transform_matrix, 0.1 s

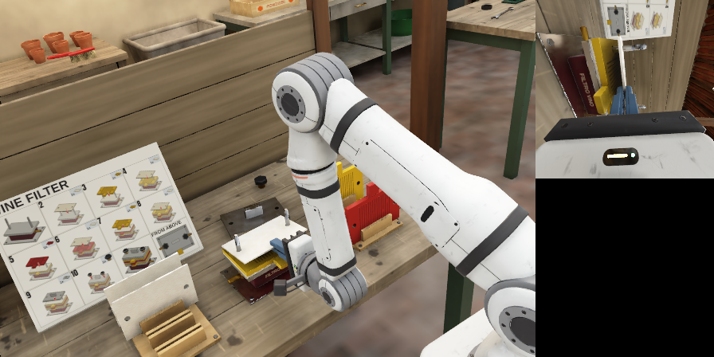R 151 -531 103, 7 -98 -17, 0 -17 99, 3. Base. Camera 498 213 771, -37 -78 -52, -86 49 -14
matrix: 0.998 0.005 0.069 0.151 0.069 -0.167 -0.984 -0.531 0.007 0.986 -0.167 0.103; gripper: 0.003
base: 0.000 0.000 0.000

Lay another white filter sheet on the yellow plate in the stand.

matrix: 0.998 0.005 0.069 0.151 0.069 -0.169 -0.983 -0.532 0.007 0.986 -0.169 0.099; gripper: 0.000
